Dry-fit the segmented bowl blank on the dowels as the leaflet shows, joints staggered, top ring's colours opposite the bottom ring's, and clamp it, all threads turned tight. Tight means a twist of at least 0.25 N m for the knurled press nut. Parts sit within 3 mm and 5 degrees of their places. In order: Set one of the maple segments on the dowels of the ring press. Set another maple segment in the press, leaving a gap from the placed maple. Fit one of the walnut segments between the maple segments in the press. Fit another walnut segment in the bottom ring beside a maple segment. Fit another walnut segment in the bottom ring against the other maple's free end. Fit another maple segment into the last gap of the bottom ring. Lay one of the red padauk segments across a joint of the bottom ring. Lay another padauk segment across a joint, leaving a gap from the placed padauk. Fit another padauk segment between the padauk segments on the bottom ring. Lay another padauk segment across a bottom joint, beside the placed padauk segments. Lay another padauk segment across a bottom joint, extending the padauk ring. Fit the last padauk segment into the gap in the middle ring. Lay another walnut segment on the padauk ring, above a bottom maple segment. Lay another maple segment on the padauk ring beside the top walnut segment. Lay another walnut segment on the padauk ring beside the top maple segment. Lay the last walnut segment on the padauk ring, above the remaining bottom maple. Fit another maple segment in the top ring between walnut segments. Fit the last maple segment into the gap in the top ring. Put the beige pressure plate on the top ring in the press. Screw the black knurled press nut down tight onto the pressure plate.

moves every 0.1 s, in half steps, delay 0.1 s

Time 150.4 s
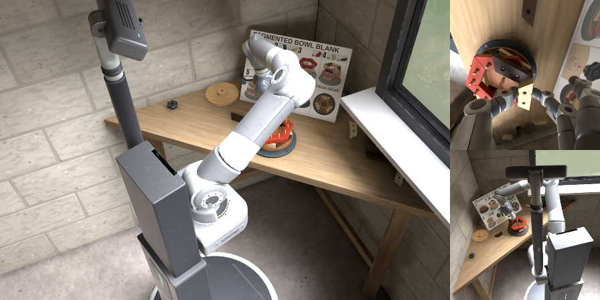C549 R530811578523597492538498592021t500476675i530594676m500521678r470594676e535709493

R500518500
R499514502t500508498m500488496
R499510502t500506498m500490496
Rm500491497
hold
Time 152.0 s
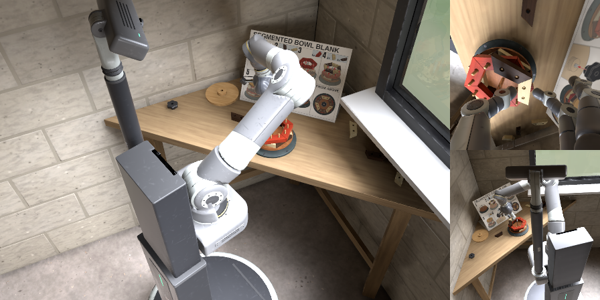C549 R530810579523597493538498593032t500471676i530594676m500526678r470594676e535709493

R464480516512524523500i500522488m500502500r500517491
R457494518516528524500t500496500i500519488m500505500r500516490
R452500518517528524500i500514490r500514490
R452502518517528524500i500508493r500511491e534528479
R452508518520528523500r500507494
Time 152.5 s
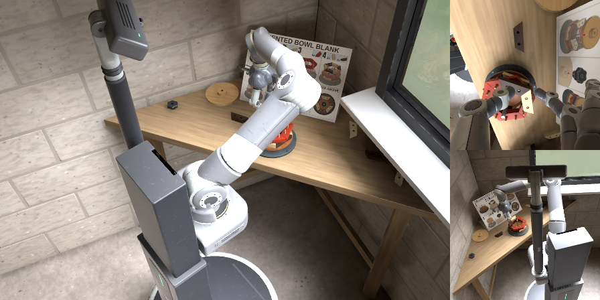C549 R519805583503600502558497581040t500467676i530619662m500530678r470617664e539711489

R452518518520528523500i500502498r500504496
R453536517522528522500i500504496
R453556517523528520500e538542480
R458568514522524515500e533544489
R465570512519520512500i500503497e524538497
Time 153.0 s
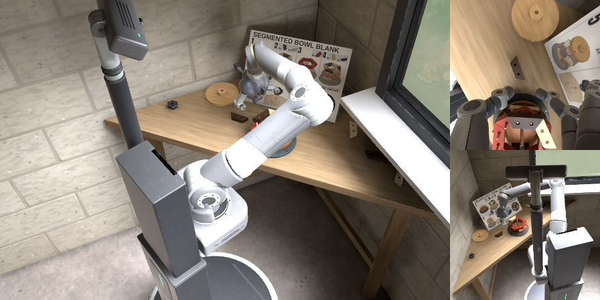C549 R506813589487597522578497562043t500466676i530621660m500532678r470624657e548720484

R475556507514512509500e516528501
R487538502507506504500
R496518501503502503500i500503497
hold
hold
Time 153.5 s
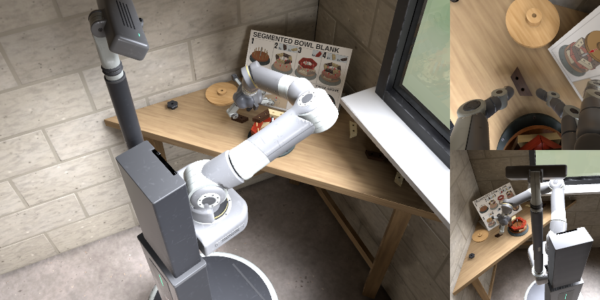C549 R500825591483593533585497553043t500466676i530620661m500532678r470624657e552727485

Ri500503497
R500502500
Ri500503497
Ri500503497
Ri500503497
R500502500
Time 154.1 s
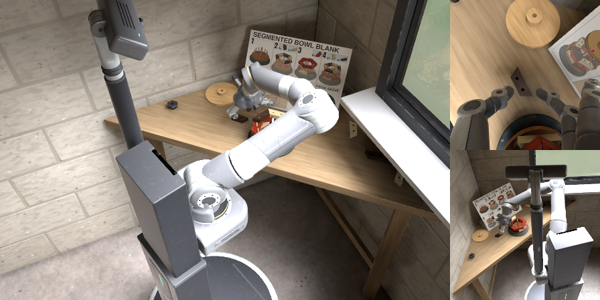C549 R500826591483593533585497553043t500466676i530617664m500532678r470624657e552727484

R500512500
R500524500
R500530500i500506495
R501532498
R498524499
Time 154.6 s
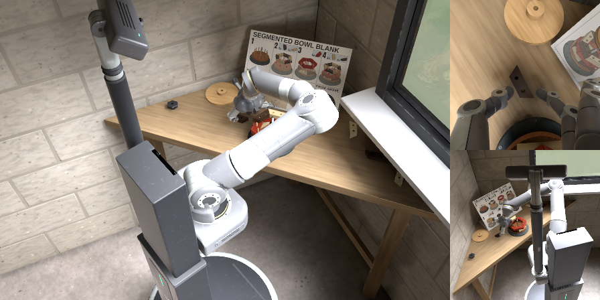C549 R500831591483593533585497553043t500466676i530616664m500532678r470624657e552729486

R500516500i500505496
Ri500505496
Ri500505496
Rt500504500i500504496m500496500
Rt500511500i500503497m500488500
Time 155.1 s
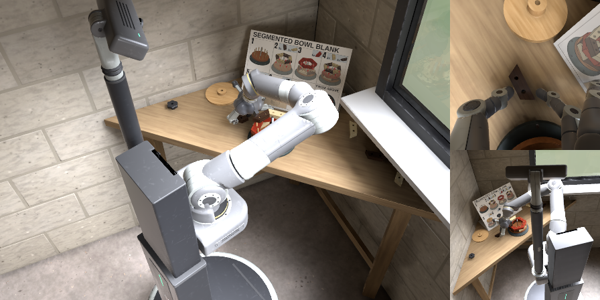C549 R500833591482593533585497553043t500466676i530622659m500532678r470624657e553730487

hold
R502504501t500505500m500498500
Rt500509498i500498502m500487496r500498502
Rt500518493i500493506m500472488r500496504
Rt500529487m500458478r500493506
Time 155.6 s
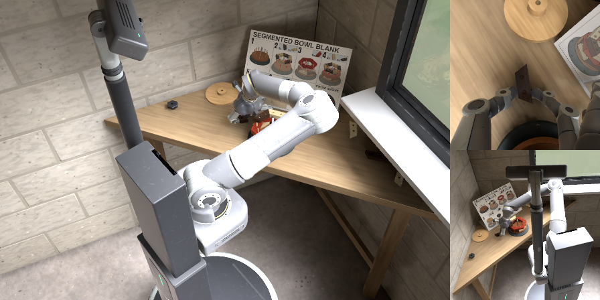C549 R499833591482593533585497553024t500474676i530624658m500520677r470624657e553730487

Rt500529487i500492506m500462479r500492506
Ri500492506m500462479r500492506
Ri500492506r500492506
Ri500492505r500492505
Ri500492505r500492505
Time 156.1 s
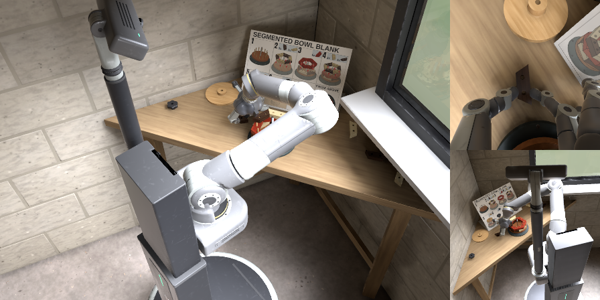C549 R499834591482593533585497553020t500475675i530612667m500519677r470613666e553730487

Ri500492505r500492505
R502498501i500492505r500492505
R502480501i500492504r500492505e499494491
R503456499t500526490m500464482r500491504e497484482
R514432488501502498500t500520493i500495502m500472487r500492504e494470465
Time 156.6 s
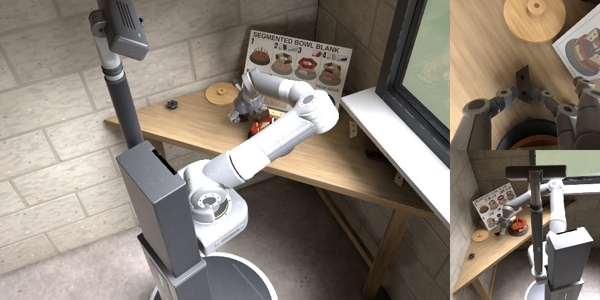C549 R500831591482593533585497553020t500475675i530599674m500519677r470601674e553730486

R529416480501506498500t500515495i500493503m500480492r500492504e494462446
R546412468500508500500t500514496m500481493
R558414457499510502500t500517494i500497501m500477490r500498501
R568422450499516502500t500520492m500472487r500501499e492470412
R576434444500522500500t500523491i500502499m500468485e491476409
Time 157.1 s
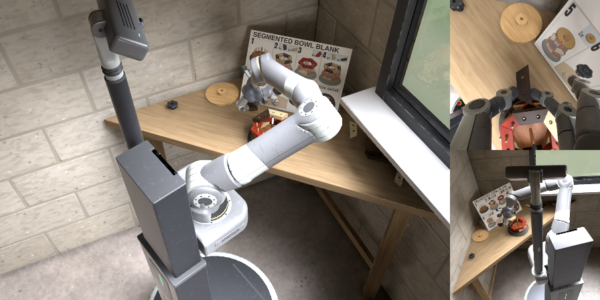C549 R511808583486593535589496546021t500475675i530592677m500519677r470592678e551720470

R584454440498528499500t500526489m500464482r500502499e486480412
R589476438497532501500t500528488m500461479
R589498438499536502500
R581514442500538500500t500527488
R563528455498534499500e487490462
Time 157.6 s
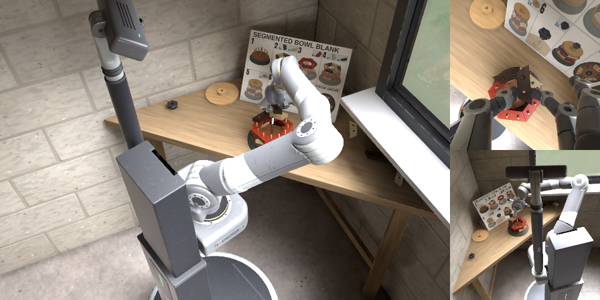C549 R535800566496592538598497518020t500476675i530594677m500520677r470594677e547715446

R543538470498528499500e493496481
R526538483498520499500e497498495
R514528490498510499500t500524490m500465482
R504514495501504498500t500525489m500464481
R501506498t500520492i500499501m500470486r500498501
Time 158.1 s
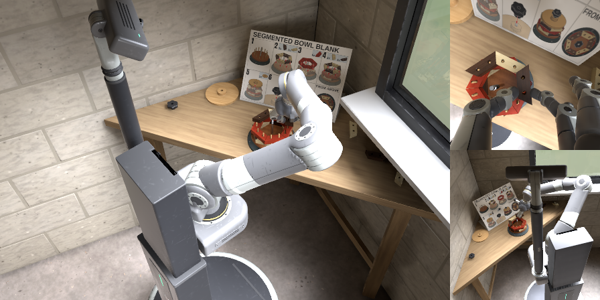C549 R544809560503593537600497499020t500476675i530594676m500520677r470594677e545714441

Rt500515495i500496502m500478491r500495502
Rt500511496i500497501m500483493r500497501
Ri500499500r500499500
Rt500512496i500502499r500502499
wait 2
R498502499501498503500
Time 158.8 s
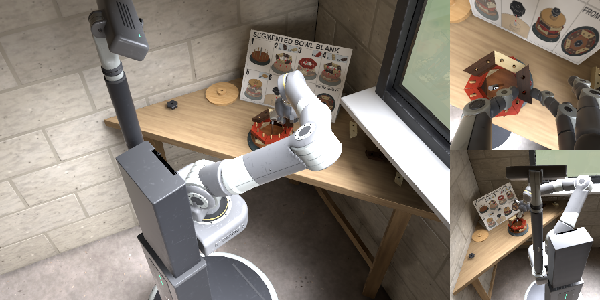C549 R544809560504593538600496499022t500475675i530593677m500520677r470592677e545713441

R498506499i500501499m500482493r500502499
R500512500
R500518500502500501500
R500520500
R501518498t500511496i500501500m500483494
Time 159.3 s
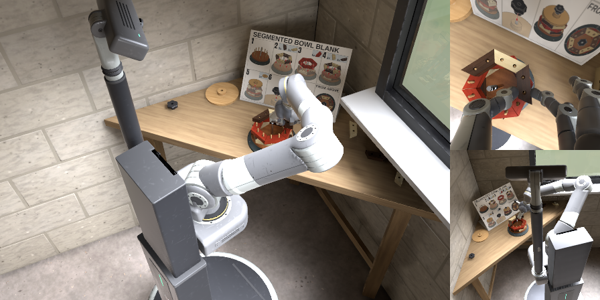C549 R544812560503592539600497499022t500475675i530594676m500520677r470594676e546715440

R500514500t500510497m500486495
R500510500t500508497m500488496
Rt500507498m500489497
Rt500508498
R500504500t500509497m500487496
Rt500511497m500485495
Rt500508497m500488496
R500502500t500503499m500496499
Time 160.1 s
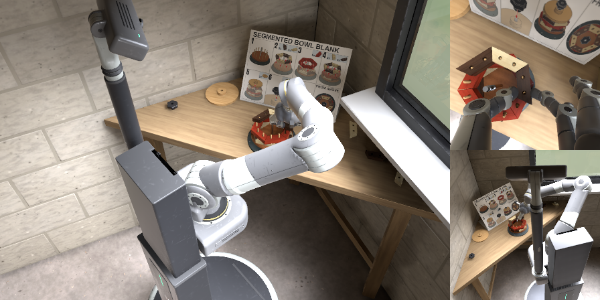C549 R544815560503592539600497499023t500474675i530595676m500521678r470594676e547716441

R500500500t500499500m500501500
R500498500t500498500m500502500
R500494500t500497500m500503500
R503482497498498499500t500496500m500504500
R509470492494494500500t500496500
R522476484486488498500t500498500i500510495m500504500r500510495
R533490477478482497500i500519489m500503500r500517491
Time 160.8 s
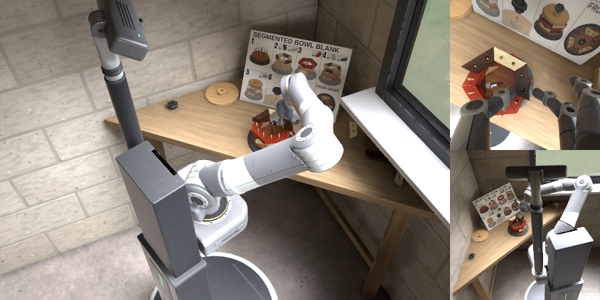C549 R545810559502593536600497503032t500470676i530595676m500525678r470594676e546715440

R538500474472478495500i500520488r500517491e503496530
R540504473471476493500i500519487r500516490e503494539
R544508474469474492500i500513490m500501500r500514490
R546512475469474490500i500509493r500511491
R548516475469474486500r500507494
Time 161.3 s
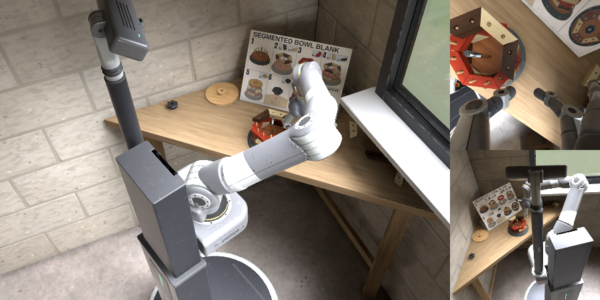C549 R556811551502599511596495526035t500470676i530621660m500528678r470619662e546713448

R550520476469472484500
R551522476470472482500r500502498
R551522476471474480500e496494553
R551520478473474479500r500501499
R550522480475474480500
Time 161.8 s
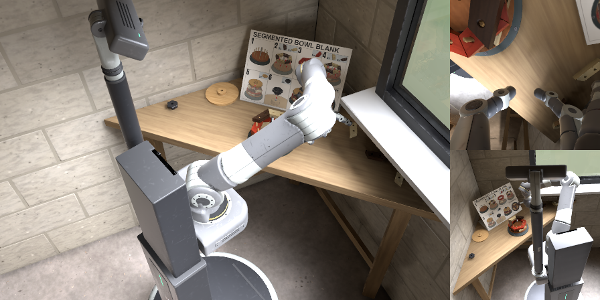C549 R570817543517597486585492551036t500470676i530624657m500528678r470624657e544710462

R548522482475476480500
R547520483478478478500
R547518483480478477500
R549518484482476478500i500501500
R552518487482476478500e500508527
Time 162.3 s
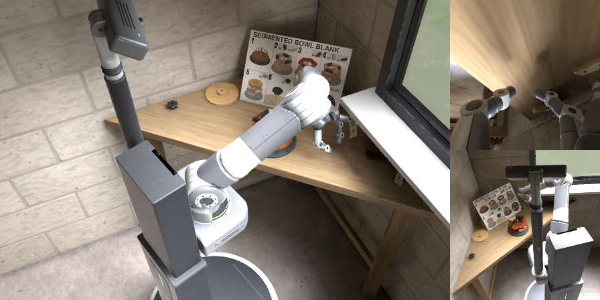C549 R584822538540588473570490571036t500470676i530624657m500528678r470624657e542709473

R554520490483476476500e504512528
R552520493484476476500e502512528
R549518499486478479500e502514526
R548518500488480479500
R549518505490482480500
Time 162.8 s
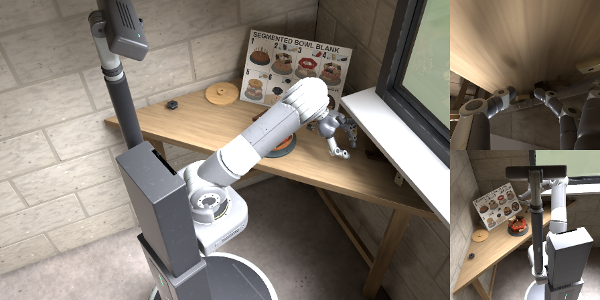C549 R599827536562573471551490585036t500470676i530624658m500528678r470624657e543712481

R544516508491482482500
R541514509492484485500
R535512509493486487500
R529510507495488490500
R521506507499492491500
